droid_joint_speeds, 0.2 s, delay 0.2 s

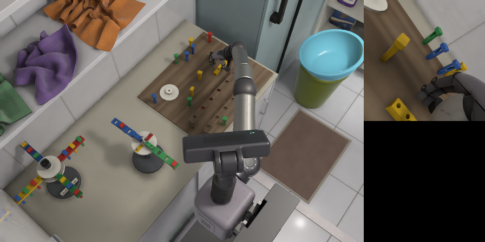R joints 114 54 -12 39 29 -49 -77, 492 -590 835, -4 -3 -100, 100 8 -4, 32, tips 13 17 104, 20 61 105, 5 62 105, -8 34 55. Torso joints 701. Base. Camera -106 313 2282, 33 -34 -88, -77 -64 -4

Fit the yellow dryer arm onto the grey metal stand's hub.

[0.01, 0.00, 0.00, 0.02, 0.01, 0.02, 0.00, 0.75, -0.002, 0.012, -0.001, 0.003, -0.009, -0.002, 0.000, -0.011, 0.000, -0.002, -0.003, -0.006, 0.000, 0.000, 0.000, 0.00]
